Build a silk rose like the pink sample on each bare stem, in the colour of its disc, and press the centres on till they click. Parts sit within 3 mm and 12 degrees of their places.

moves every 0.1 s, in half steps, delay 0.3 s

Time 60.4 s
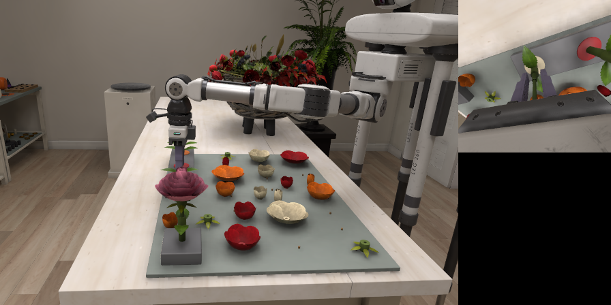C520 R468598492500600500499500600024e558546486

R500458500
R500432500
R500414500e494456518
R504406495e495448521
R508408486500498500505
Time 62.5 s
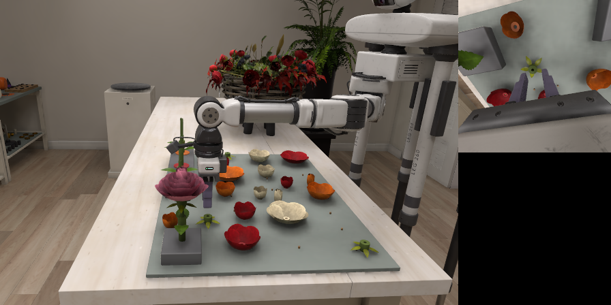C520 R492608447500600501487499599029e579551470

R500500500
hold
R499500502
R499506502
R500514500
R500518500
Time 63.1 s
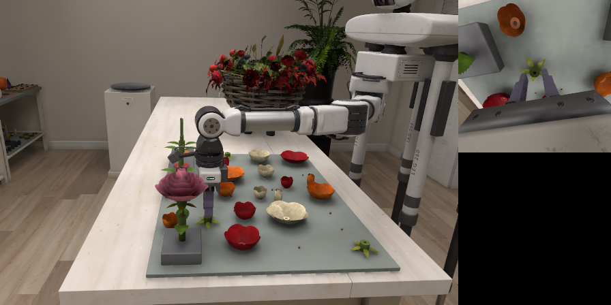C520 R492610447500600501487499599029e579552470

R500518500
R500514500
R500510500
hold
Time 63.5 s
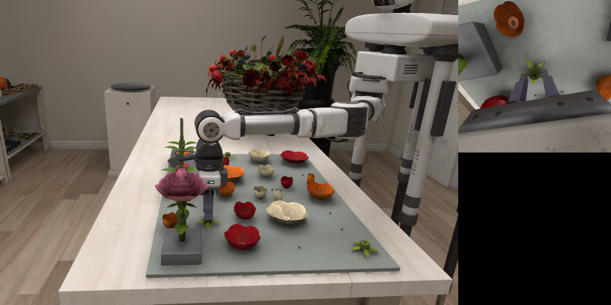C520 R492614447500600501487499599029e579554470

hold
R500498500500500500497
R500500500500500500496
hold
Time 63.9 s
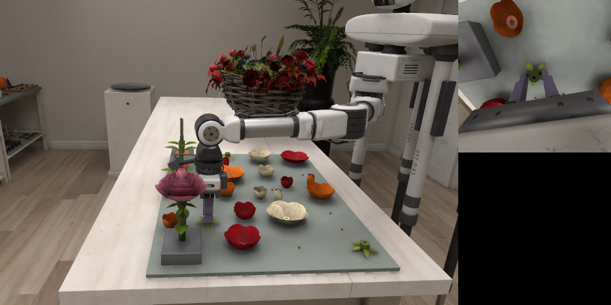C520 R492615447500600501487499599029e579555470

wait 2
R500498500500500500497
hold
R500500500500500500497
hold
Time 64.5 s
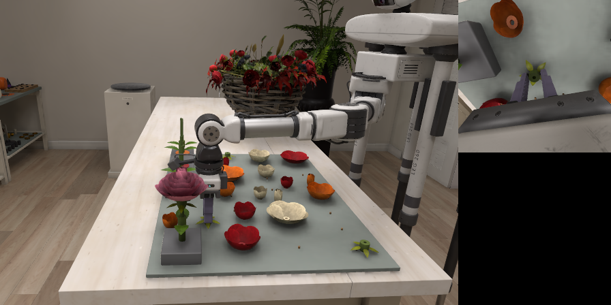C520 R492615447500600501487499599022e579555470

hold
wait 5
R500484500
R499464502
R495440511e494466505
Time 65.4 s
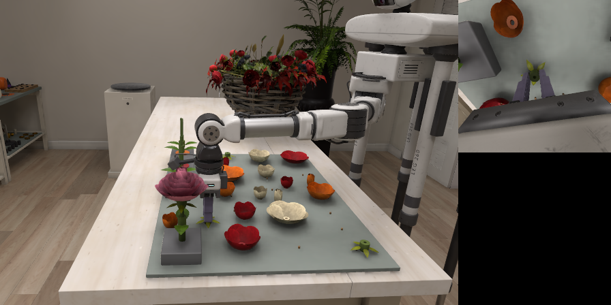C520 R492615447500600501487499599020e579555470

R487424525e489454512
R478416541
R474418553
R470422562
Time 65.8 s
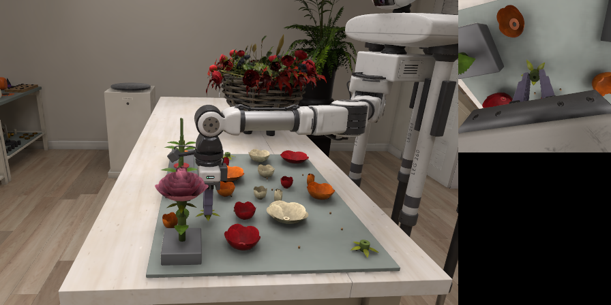C520 R491605448500600501486499599020e578548471

R466426567
R464430570e464462536
R463434575e463462540
R462440576e461468543
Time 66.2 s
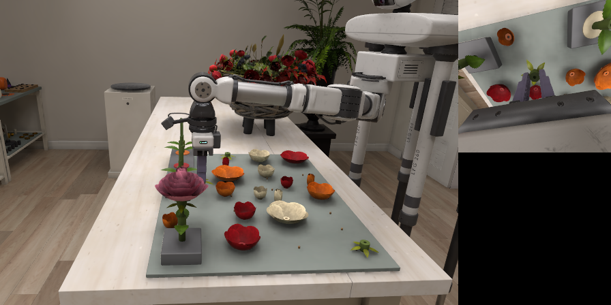C520 R485588460500600500487500599020e572540476

R461446578e459474547
R461454578
R462464576
R468484561
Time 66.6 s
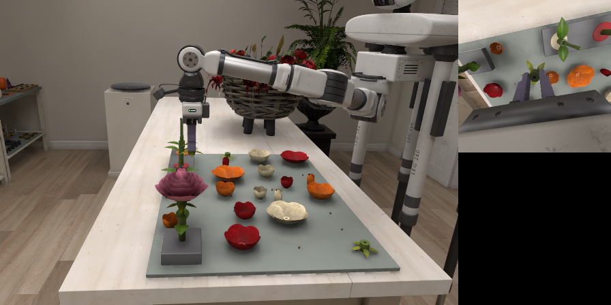C520 R476573478500600500487500599020e564533485

R478504544
R489520522
R496524509
R499518502
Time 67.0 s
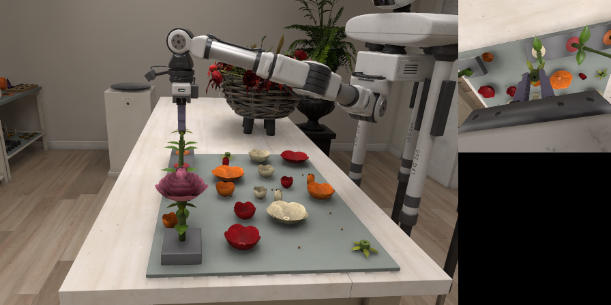C520 R469569491501600500487500599020e557532493

hold
hold
hold
R501504498
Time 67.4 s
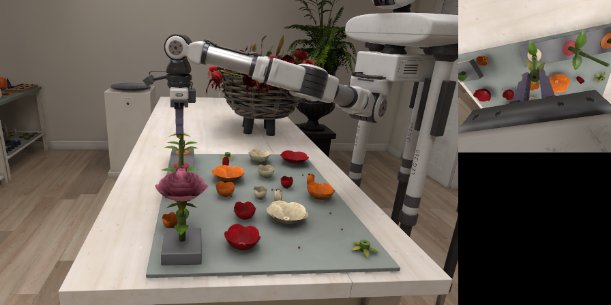C520 R468572493500600500487500599020e556534492

R501508498
R501510498
R500508500
R500508500e503496500
R500512500
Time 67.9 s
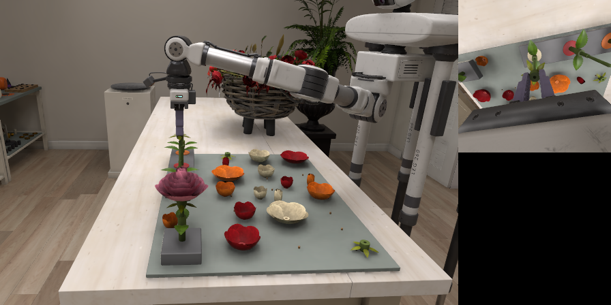C520 R469574492500600501487500599020e557535492

R500522500
R500536500
R498542499
R500542500
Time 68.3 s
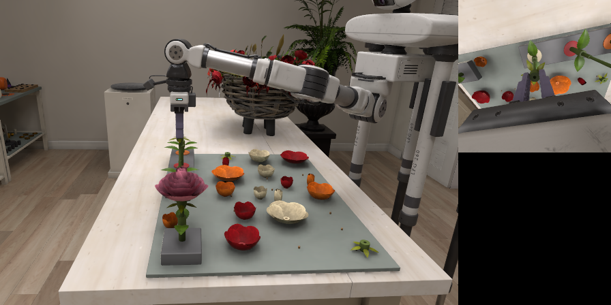C520 R469576492500600500487500599020e557535491

R500542500
R500538500
R500526500
R500512500
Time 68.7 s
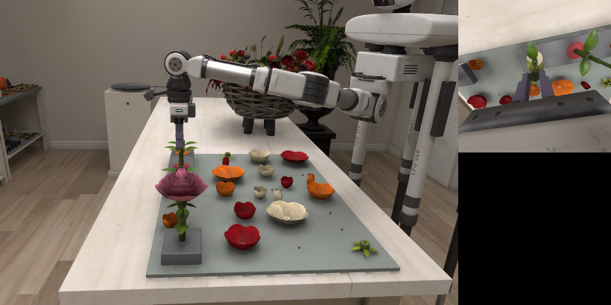C520 R468585492500600500487500599020e558540489

hold
hold
R500500500500500500509
hold
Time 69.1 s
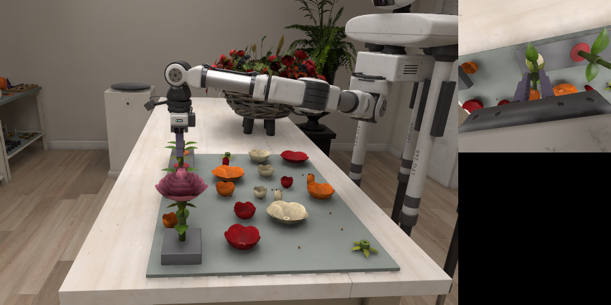C520 R468589492500600500487500599020e558542488

hold
hold
hold
hold
hold
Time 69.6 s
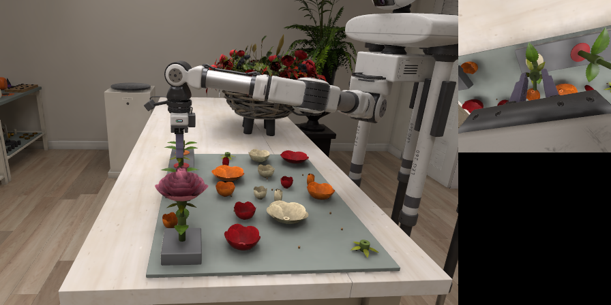C520 R468589492500600500487500599029e558542488

R500480500
R501458498e501472508
R504436498497498500500
R512424494497496500540
R533430485498494499540
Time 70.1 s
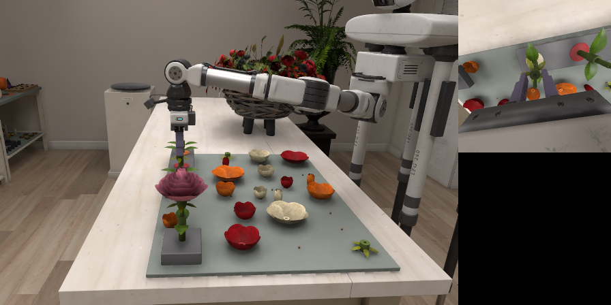C520 R469583492500600500486500599029e558539489

R558446471497492498540
R579472459496490499540e574472443
R593496454496490499540e590480434
R597516452496490499540e594494435
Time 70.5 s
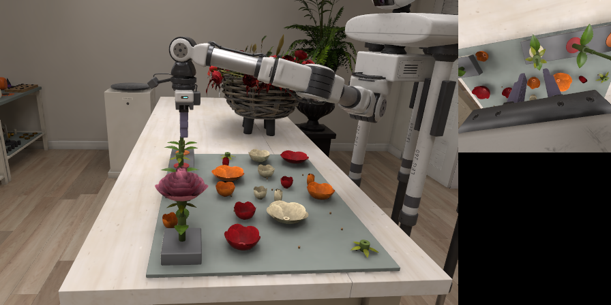C520 R475571489501600498482502598049e563532486

R597526452497490498540e596498443
R596534453497490498533
R594538452495490496500
R591542453495490496500
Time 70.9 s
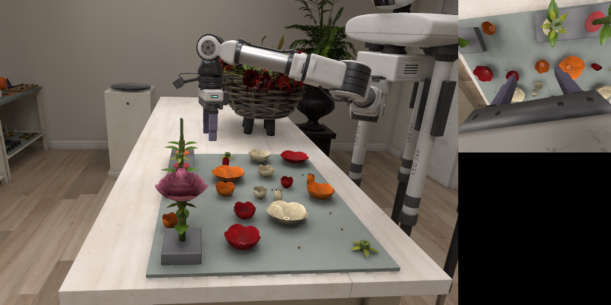C520 R498574478501600494474506596099e584529473

R590546454497490498500e588510470
R589552456497490498500e589510476
R589554456494490498500e586516481
R586558456495488496500e582518486
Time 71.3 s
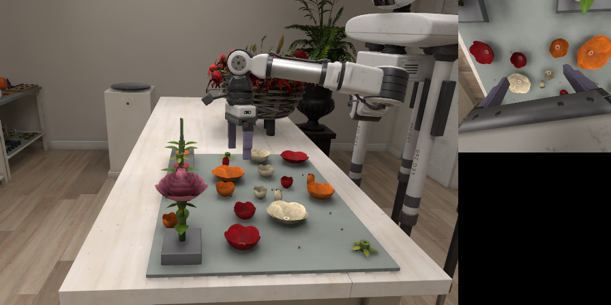C520 R518583468503600491467510594110e604531465

R581560457497490498500
R569562463497490498500
R555560468497492498500
R534550480497494498500
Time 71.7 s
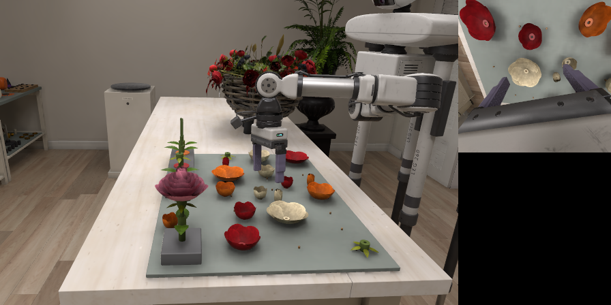C520 R536596459505599487460514591110e621535462

R514538491
R502520497e503502500
R501506498
hold
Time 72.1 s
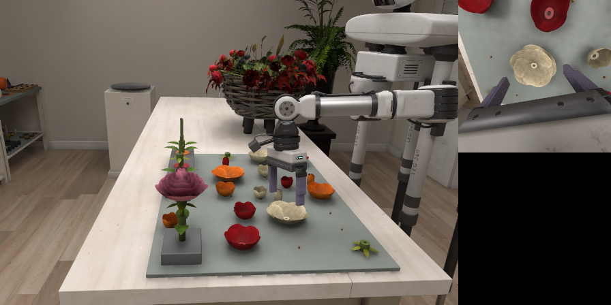C520 R542606455507599486457516589110e628540460

R500500500
R498502499
R500508497
R501516496
R502520494
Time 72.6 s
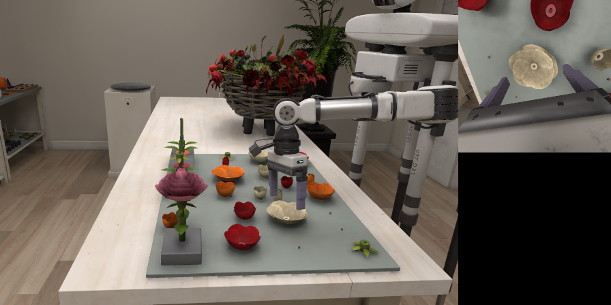C520 R543606455507599486457516589110e628540461

R502520497
R504520495
R504522495
R502520494
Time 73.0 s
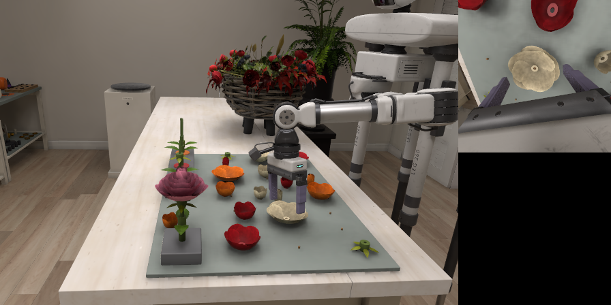C520 R543609454507599486457516589110e628542460

R500516497
R501514498
R501512498
R501508498
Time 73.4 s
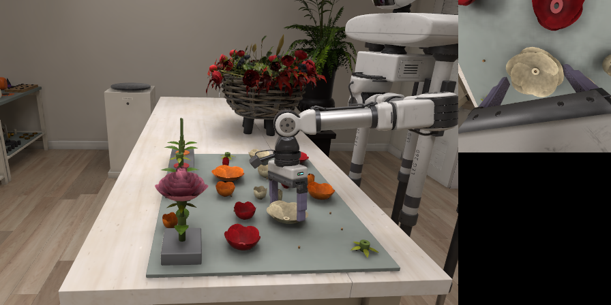C520 R543614453507599486457516589110e629544460

hold
hold
hold
R500500500500500500491
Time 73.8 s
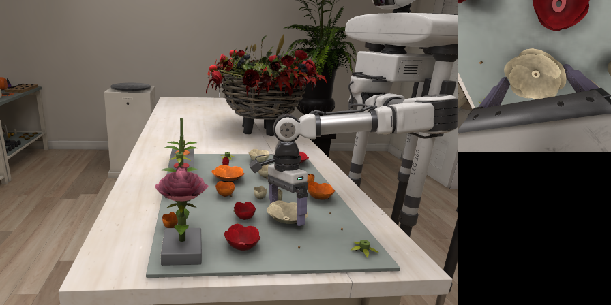C520 R543616453507599486457516589110e629546460

hold
hold
hold
hold
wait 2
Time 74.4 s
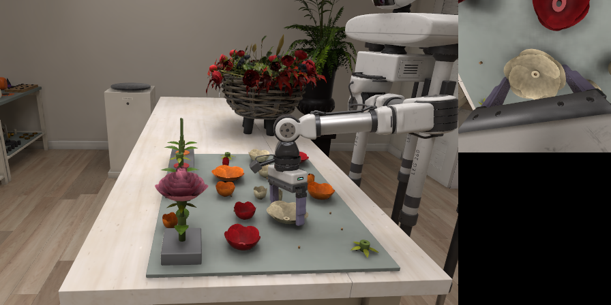C520 R543616453507599486457516589102e629546460

R500500500500500500497
R500500500500500500490
R500500500500500500490
R500500500500500500490
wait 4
R500500500500500500504
hold
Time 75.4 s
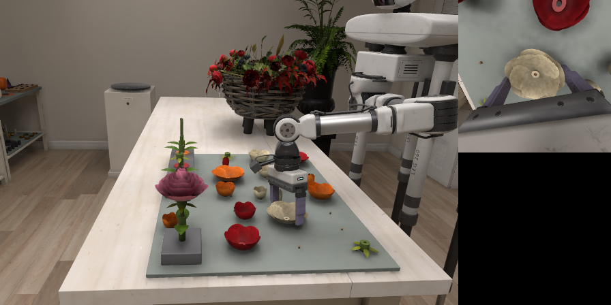C520 R543616453507599486457516589095e629546460

hold
hold
hold
hold
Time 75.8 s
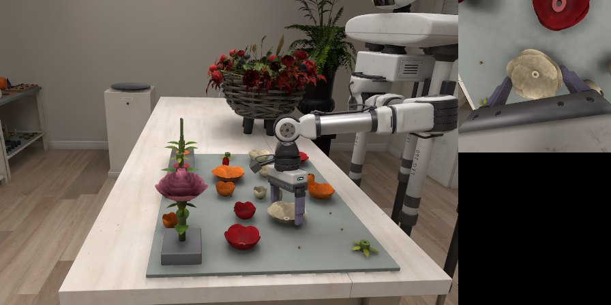C520 R543616453507599486457516589100e629546460

hold
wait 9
R500482500500502500500
R496460502500504500500
R480440510500512500500
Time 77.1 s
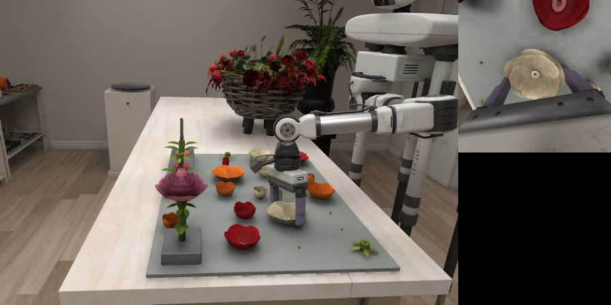C520 R543616453507599486457516589101e629546460

R463428520500522500500e471464506
R443428530500528500500e455462507
R431430537500528500500
R423436541500528500500
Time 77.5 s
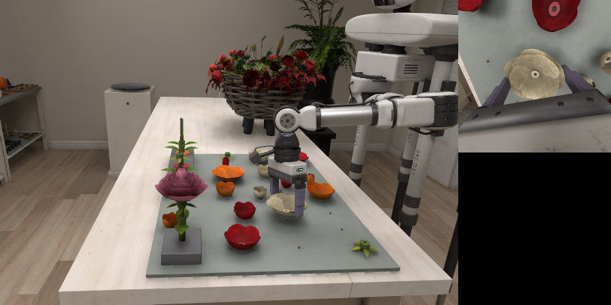C520 R541606454506599486463516591101e626540460

R418440542500530500500
R415446545500530500500
R415448545500530500500e422478522
R414452546499530502500e421478527
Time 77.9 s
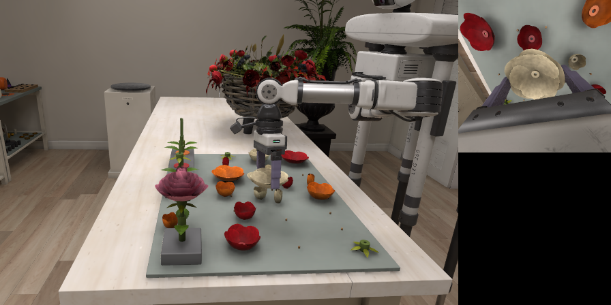C520 R523590463503599485486515598101e612535462

R414454546499528502500e419484530
R411458547500528500500e417488536
R411460547500530500500e416490540
R410464548499530502500e415494545
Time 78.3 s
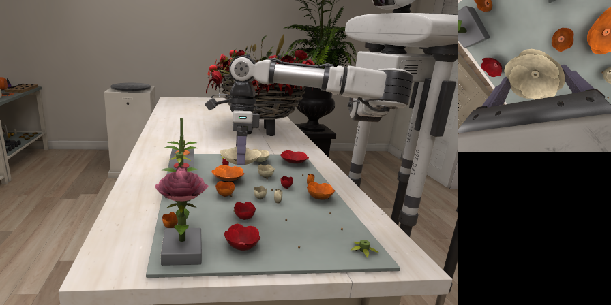C520 R505579473499599484508516598101e594531468

R409466547499528502500e418494552
R409472547499528502500e418496559
R414480546499528502500e422500559
R429494540500522500500e440506552
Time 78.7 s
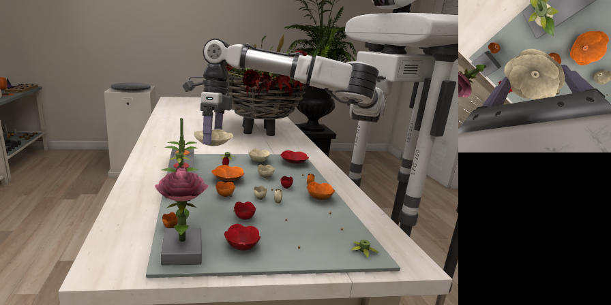C520 R488572482496599485527515595101e575529478

R447508528500516500500
R471522513499510502500
R490526503499506502500
R498518499
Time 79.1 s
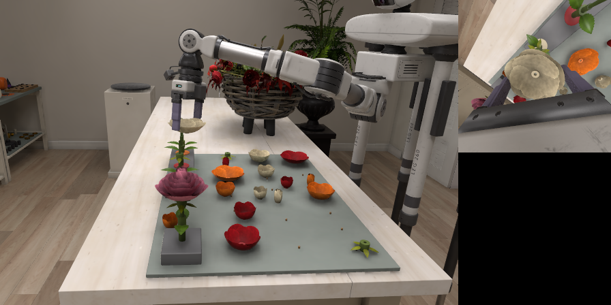C520 R471569491494599486544515589101e561530489

hold
hold
hold
hold
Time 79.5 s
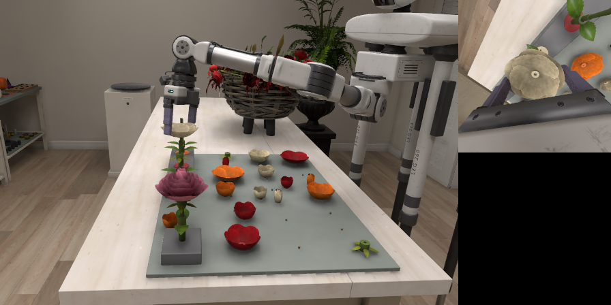C520 R468573492493599486547515587101e560532489

R500506500
R502510501
R500512500
R500510500
R500510500
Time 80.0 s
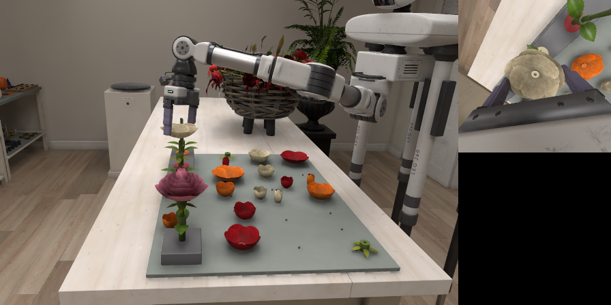C520 R468574492493599486547516587101e561533488

R500510500
R500516500
R500522500
R500526500
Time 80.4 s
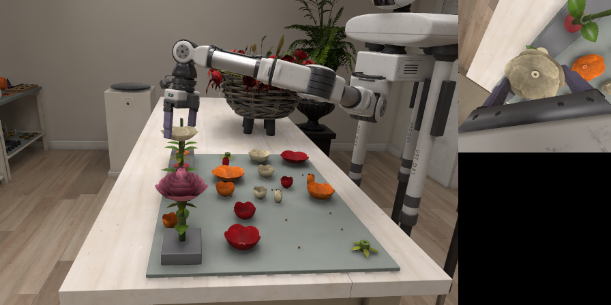C520 R468576492493599486547516587101e561534488

R500524500
R500524500
R501524498e504504495
R500516500
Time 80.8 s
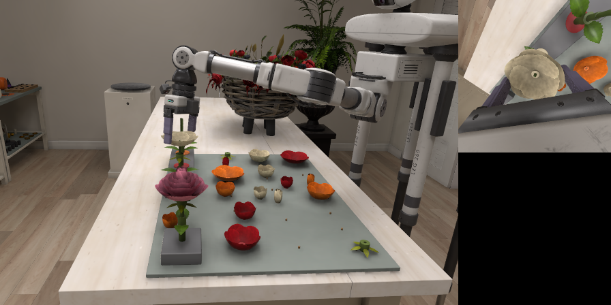C520 R468581492493599486547516587101e561537487

R500506500
hold
R500502500
hold
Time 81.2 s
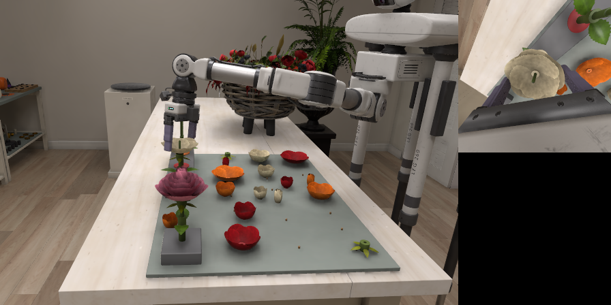C520 R468585492493599486547516587101e561537486

hold
R500500500500500500509
hold
hold
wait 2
